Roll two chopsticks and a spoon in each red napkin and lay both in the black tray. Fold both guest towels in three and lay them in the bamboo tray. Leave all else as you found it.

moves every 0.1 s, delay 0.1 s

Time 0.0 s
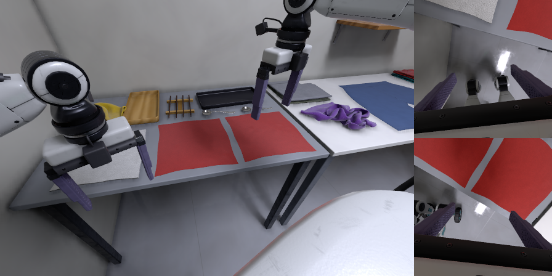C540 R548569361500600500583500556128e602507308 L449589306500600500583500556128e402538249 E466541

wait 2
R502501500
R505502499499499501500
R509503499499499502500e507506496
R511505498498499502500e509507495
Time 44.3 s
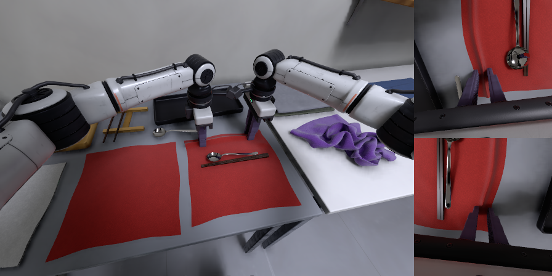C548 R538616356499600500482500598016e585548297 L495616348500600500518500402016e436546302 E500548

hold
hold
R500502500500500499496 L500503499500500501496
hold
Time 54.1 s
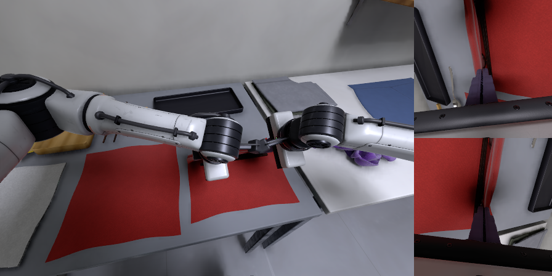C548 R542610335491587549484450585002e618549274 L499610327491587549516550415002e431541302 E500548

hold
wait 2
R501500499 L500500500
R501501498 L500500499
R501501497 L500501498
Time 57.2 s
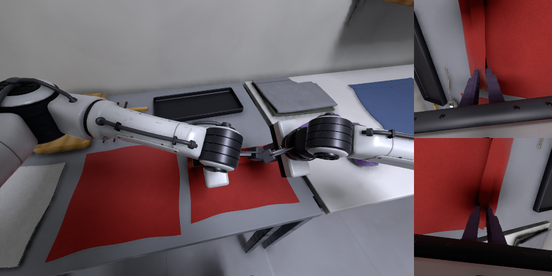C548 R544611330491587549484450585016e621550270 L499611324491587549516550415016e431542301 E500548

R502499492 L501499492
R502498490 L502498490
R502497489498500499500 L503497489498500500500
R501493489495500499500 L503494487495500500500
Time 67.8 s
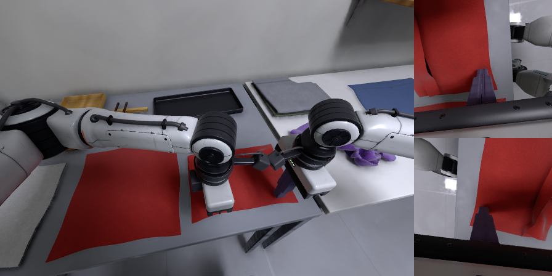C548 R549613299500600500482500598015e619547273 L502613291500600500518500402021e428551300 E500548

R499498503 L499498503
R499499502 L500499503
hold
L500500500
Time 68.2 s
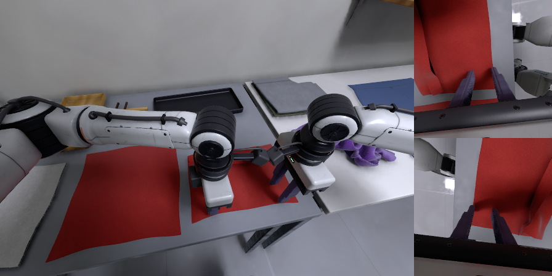C548 R549612300500600500482500598040e619547273 L502612292500600500519500402040e427550300 E500548

hold
hold
R500501500500500500503 L500501500500500500503
R501502500 L500502500
R501503499 L500503500
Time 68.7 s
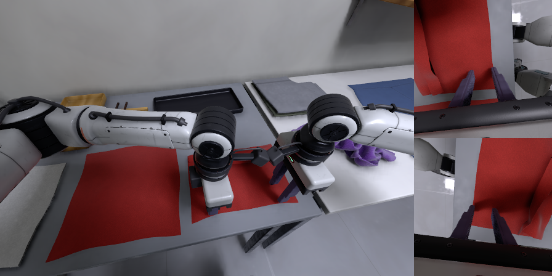C548 R549613300500600500481500598040e619547273 L502613292500600500518500402040e427551300 E500548

R500505499 L500505499
R500506499e500499500 L500506499
R500506500 L500506499
R500506500 L500506499
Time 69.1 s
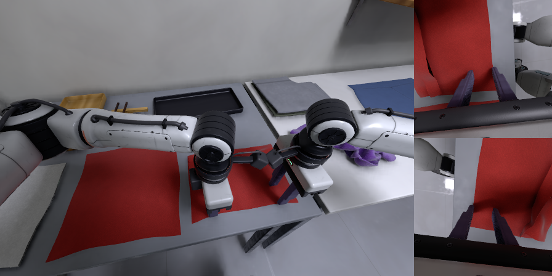C548 R549615300500600500482500598043e619547273 L502615292500600500518500402043e427552300 E500548

R500506499 L500506499
R500504499 L500504499
R500502499 L500503499
hold
R500503500
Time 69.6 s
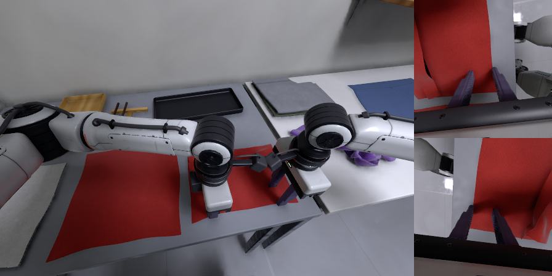C548 R549616300500600500482500598043e619548273 L502616292500600500519500402043e427553300 E500548

hold
hold
R500503499500500500495 L500503499500500500495
hold
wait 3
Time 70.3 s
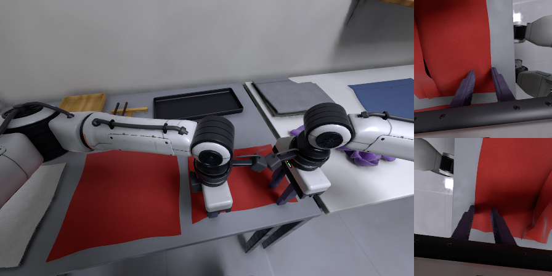C548 R549616300500600500482500598038e619548273 L502616292500600500519500402038e427553300 E500548

hold
R500503500500500500495 L500503500500500500495
hold
hold
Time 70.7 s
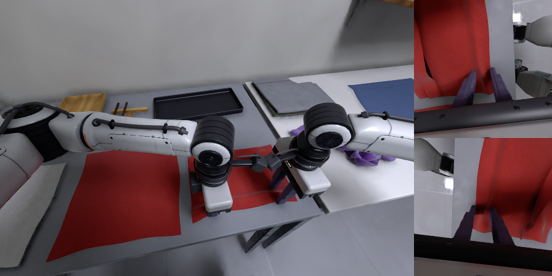C548 R549616300500600500481500598033e619548273 L502616292500600500519500402033e427553300 E500548

hold
R500503500500500500495 L500503501500500500495
hold
hold
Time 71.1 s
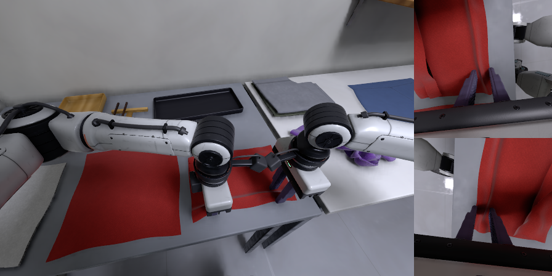C548 R549616300500600500481500598028e619548273 L502616292500600500518500402028e427553300 E500548

hold
hold
hold
hold
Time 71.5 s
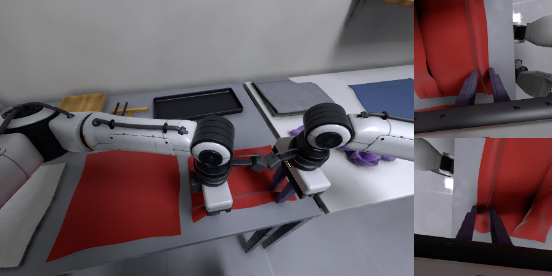C548 R549616300500600500481500598028e619548273 L502616292500600500519500402028e427553300 E500548

hold
hold
hold
hold
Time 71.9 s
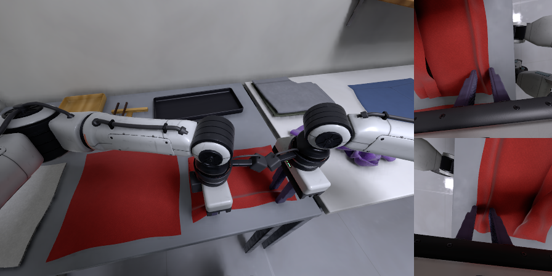C548 R549616300500600500481500598028e619548273 L502616292500600500519500402028e427553300 E500548

hold
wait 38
R500503500500500501496 L500503500500500500496
hold
hold
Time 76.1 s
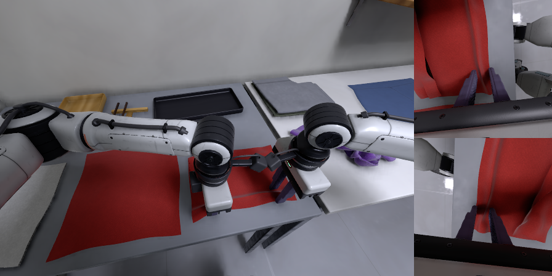C548 R549616300500600500481500598028e619548273 L502616292500600500519500402028e427553300 E500548

hold
hold
hold
hold
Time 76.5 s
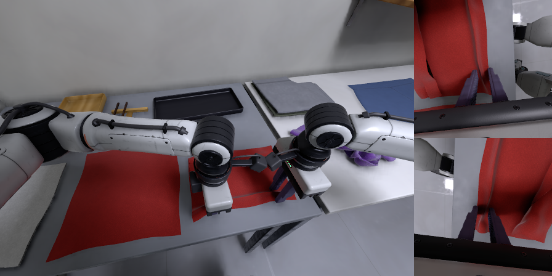C548 R549616300500600500481500598024e619548273 L502616292500600500519500402024e427553300 E500548

hold
hold
hold
hold
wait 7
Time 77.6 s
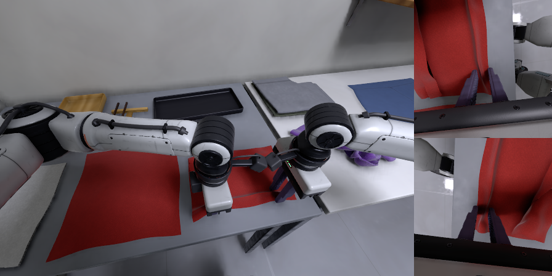C548 R549616300500600500481500598024e619548273 L502616292500600500519500402024e427553300 E500548

hold
hold
hold
hold
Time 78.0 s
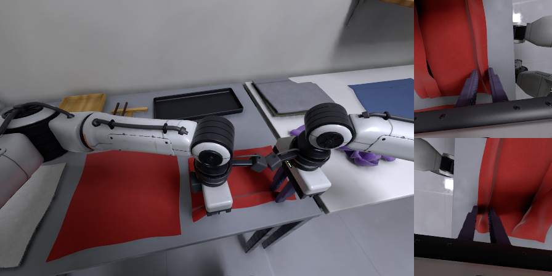C548 R549616300500600500481500598024e619548273 L502616292500600500519500402024e427553300 E500548

hold
hold
hold
hold
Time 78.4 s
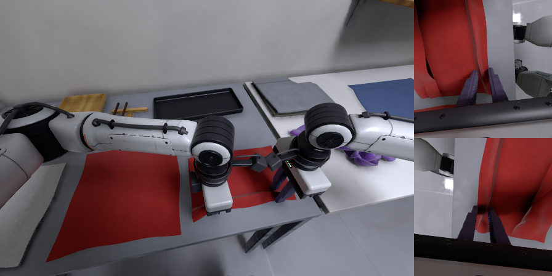C548 R549616300500600500481500598024e619548273 L502616292500600500519500402024e427553300 E500548

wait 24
R500503500500500500495 L500503501500500501496
hold
hold
hold
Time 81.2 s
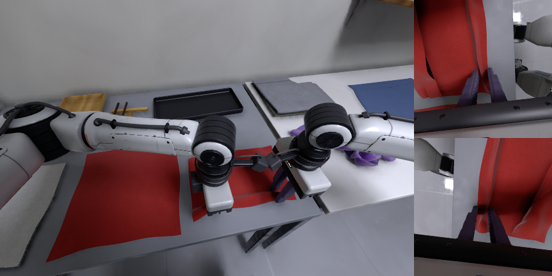C548 R549616300500600500481500598020e619548273 L502616292500600500519500402020e428553300 E500548

hold
hold
hold
hold
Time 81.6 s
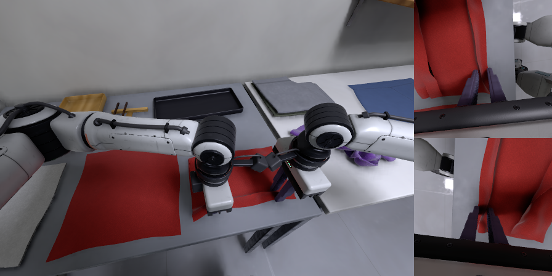C548 R549616300500600500481500598020e619548273 L502616292500600500519500402020e428553300 E500548

hold
hold
hold
hold
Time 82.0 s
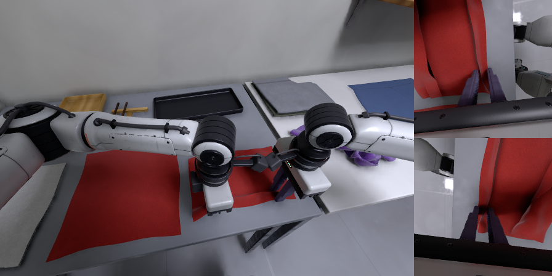C548 R549616300500600500481500598020e619548273 L502616292500600500519500402020e428553300 E500548

hold
hold
hold
hold
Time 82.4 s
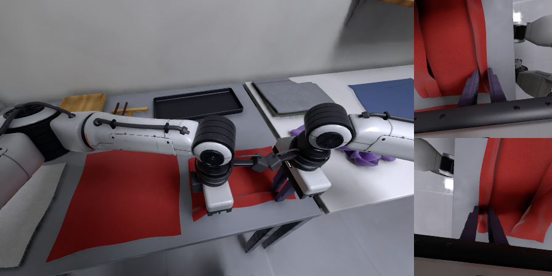C548 R549616300500600500481500598020e619548273 L502616292500600500519500402020e428553300 E500548

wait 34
R501503500500500500496 L500503500500500500495
hold
hold
hold
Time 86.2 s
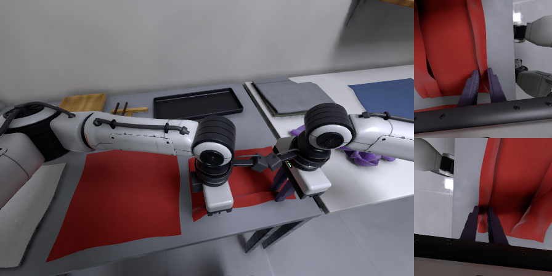C548 R549616300500600500481500598020e619548273 L502616292500600500519500402020e428553300 E500548

hold
hold
R500503501500500500496 L499503500500500500496
hold
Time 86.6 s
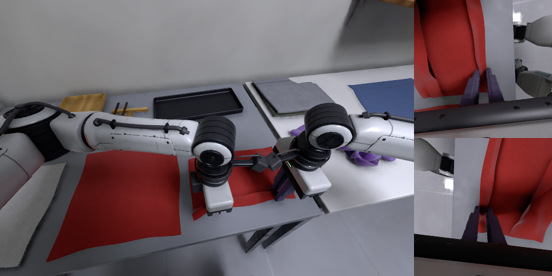C548 R549616300500600500481500598012e619548273 L502616292500600500519500402012e428553300 E500548

hold
hold
R500503500500500500496 L500503501500500500496
hold
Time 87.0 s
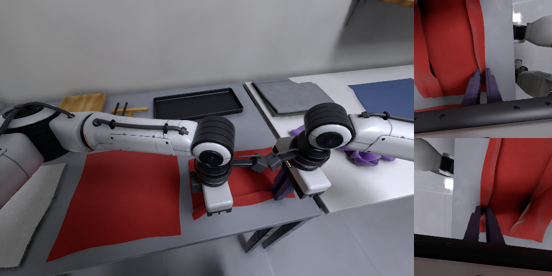C548 R549616300500600500481500598007e619548273 L502616292500600500519500402007e427553300 E500548

R501503500500500500497 L499503500500500500497
hold
R501503499500500500497
hold
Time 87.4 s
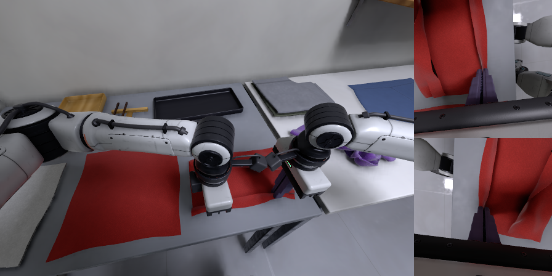C548 R549616300500600500481499598002e619548273 L502616292501600500519500402002e427553299 E500548

L500503500500500501497
R500503499499500500504
hold
L499503500500500500504
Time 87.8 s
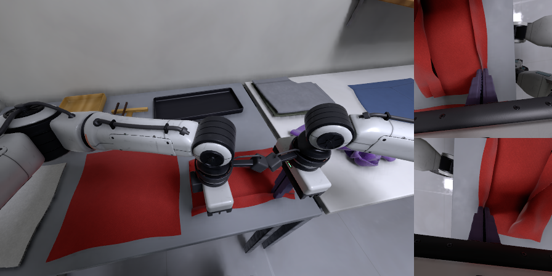C548 R549616300500600500482500598002e619548273 L502616292500600500519500402002e428553300 E500548

hold
hold
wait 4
R501500500 L500500500
R500497500 L500497500
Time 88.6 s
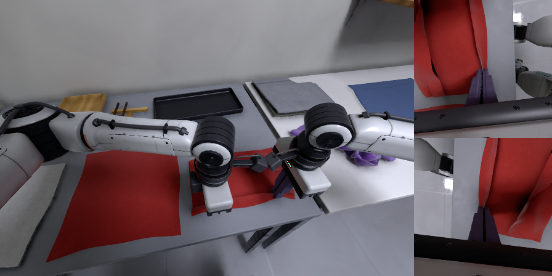C548 R549616300500600500481500598002e619548273 L502616292500600500519500402002e427553300 E500548

R500491502 L500491501
R499485504 L499485503
R499481507 L498482506
R499480509 L498480508
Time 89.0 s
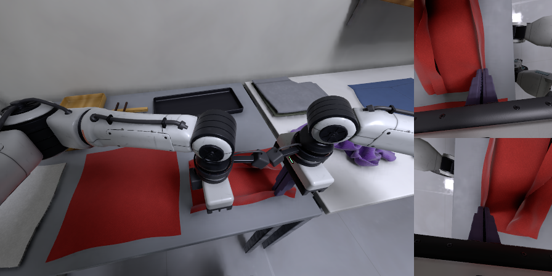C548 R549613301499600500482500598002e619547273 L502613292500600500519500402002e427551300 E500548

R498480510 L499479510
R498481512 L498480512
R497482514 L497482513
R497483515 L497484515
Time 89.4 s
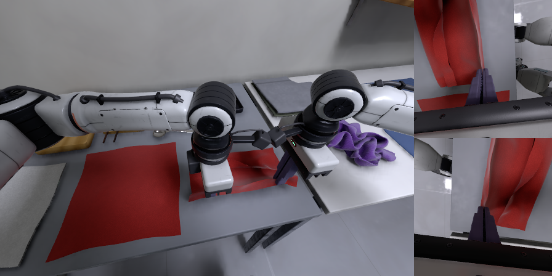C548 R548603306500600500481500598002e616542277 L501603297500600500519500402002e426545301 E500548

R497485517 L497485517
R497487519 L497487519
R496489520 L496489520
R496491520 L496491521
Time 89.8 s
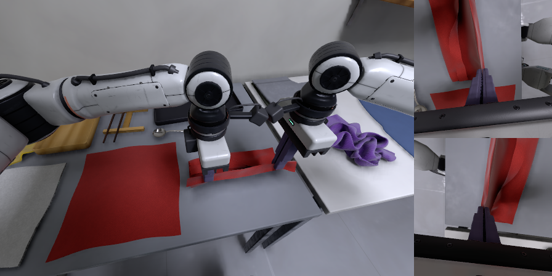C548 R546596314500600499481500598002e612540281 L500596305500600500519500402002e426541301 E500548

R496493521 L496494521
R496496522e490494509 L496496522e498493500
R496498522 L496497523
R496499523 L496499522
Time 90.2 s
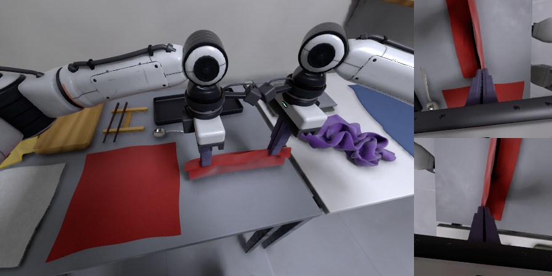C548 R544593323500600499481501598002e607538286 L498593315500600500519500402002e425539301 E500548

R496503522 L496503522
R496506521 L496506522
R496509521 L496509520
R496511521 L496511520
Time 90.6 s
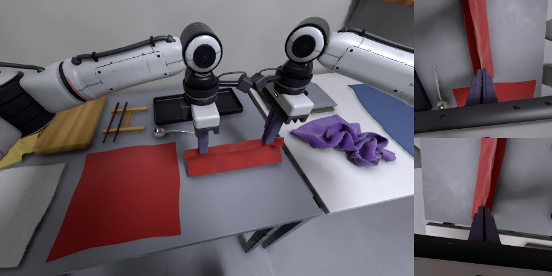C548 R543595332500600499481501598002e603539289 L496595323500600500519500402002e426539301 E500548

R497512519 L497512519
R497514518 L497514518
R497516516 L497516516
R497517514 L497518514
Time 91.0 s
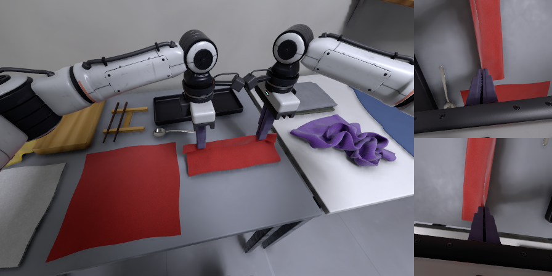C548 R541600340500600499481501598002e598541292 L494600332500600500519500402002e427541301 E500548

R498518513 L498519513
R498519512 L498519512
R498519509 L498518509
R498517506 L499516507
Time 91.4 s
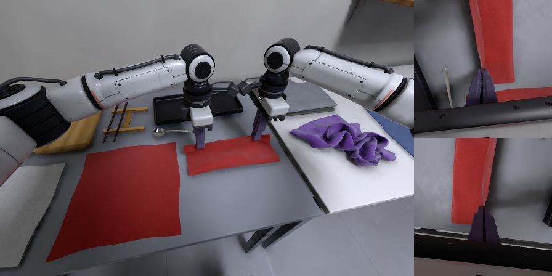C548 R540608346500600499481501598002e594544294 L493608337500600500518500402002e428545301 E500548

R500512504 L500512504
R500507503 L500508502
R500503501 L500503501
hold
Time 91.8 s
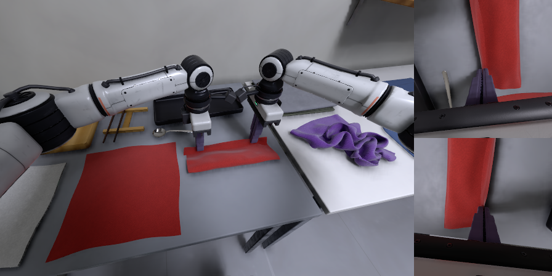C548 R540614348500600500481500598002e592547294 L493614339500600500519500402002e429548301 E500548

R500500500
hold
hold
hold
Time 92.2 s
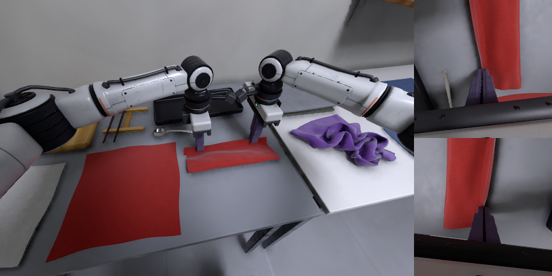C548 R540614348500600500481500598002e592547294 L493614340500600500519500402002e429548301 E500548

R500500500500500500514 L500500500500500500514
hold
hold
hold
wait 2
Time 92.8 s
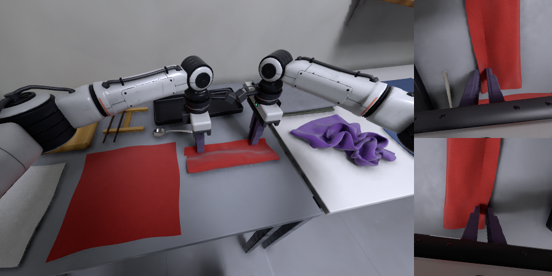C548 R540614348500600500481500598016e592547294 L493614340500600500519500402016e429548301 E500548

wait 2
R500501501 L500501501
R499501502 L500501502
R499502504 L499502504
R499502507 L499503506
R498502510 L498502508
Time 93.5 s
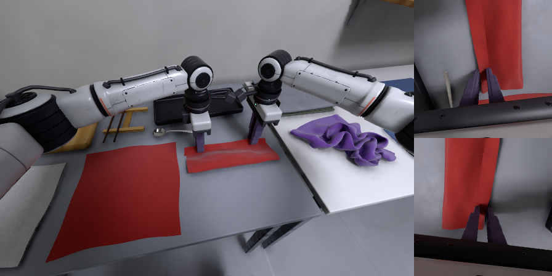C548 R540614349500600500481500598016e591547295 L493614341500600500519500402016e429548301 E500548

R498501511 L498501509
R498498511 L498500511
R498495511 L498498511
R498490509e493491504 L497494510
